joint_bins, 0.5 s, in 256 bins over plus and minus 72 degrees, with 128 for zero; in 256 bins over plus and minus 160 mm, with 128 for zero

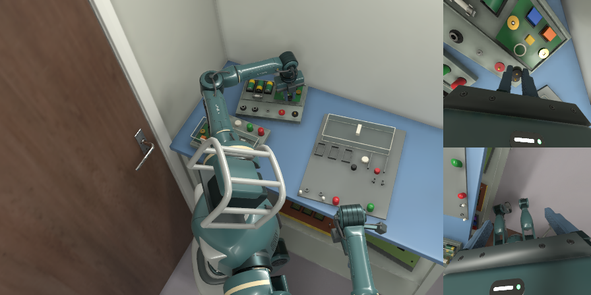R joints 117 38 -87 119 -62 96 -97, 334 -113 1103, 0 0 -100, 0 -100 0, 110. L joints 52 98 -59 89 -85 83 -94, 328 598 937, 0 0 -100, 100 6 0, 20. Torso joints 379. Base. Camera 93 -585 2477, -4 55 -84, 98 -15 -15

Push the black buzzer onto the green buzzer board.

128 128 128 128 128 128 128 255 127 126 128 116 128 127 125 0 128 128 128 128
